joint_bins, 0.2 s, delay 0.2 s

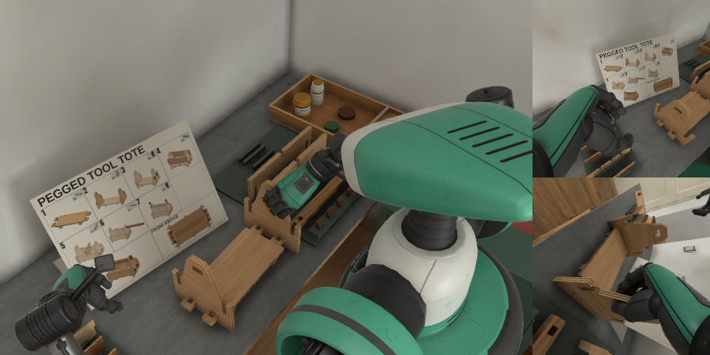R joints 27 81 -51 123 86 -29 -71, 408 -217 131, 54 -2 -84, 0 100 -2, 5, tips 16 38 125, 21 57 123, 4 58 126, -13 59 122, -28 71 109. L joints 21 40 13 113 75 -96 16, 438 269 317, -14 -48 -87, -97 26 1, 34, tips 15 -23 124, 21 -71 125, 4 -71 125, -12 -72 122, -27 -74 109. Torso joints 357. Base. Camera -97 543 1131, 42 -58 -70, -81 -59 0

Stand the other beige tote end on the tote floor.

128 127 128 129 124 128 129 0 128 128 128 128 128 128 128 128 128 128 128 128 128 128 128 128 128 128 128 128 128 128 89 128 128 128 128 128 128 128 128 128 128 128 128 128 128 128 128 128 128 128
